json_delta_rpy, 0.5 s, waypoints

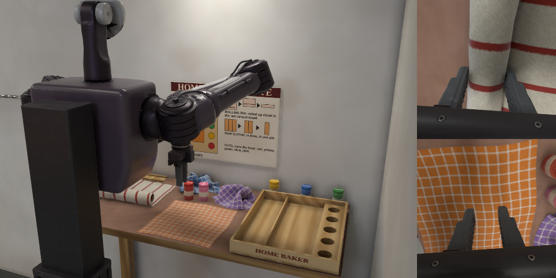R 370 -86 131, 0 0 -100, 100 -1 0, 28. L 407 218 34, -34 0 -94, 94 -1 -34, 44. Base. Camera -828 -661 672, 89 35 -28, 37 -93 0

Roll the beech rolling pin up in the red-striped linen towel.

{"right": {"position": {"x": -0.4, "y": 0.3, "z": -0.1}, "rotation": {"roll": 0.3, "pitch": 0.2, "yaw": -0.4}}, "left": {"position": {"x": 6.5, "y": -0.2, "z": -1.9}, "rotation": {"roll": 0.1, "pitch": 11.8, "yaw": 0.1}, "grip": 0.35}, "base": {"forward": 0.0, "left": -0.6, "turn_left": 0.0}}
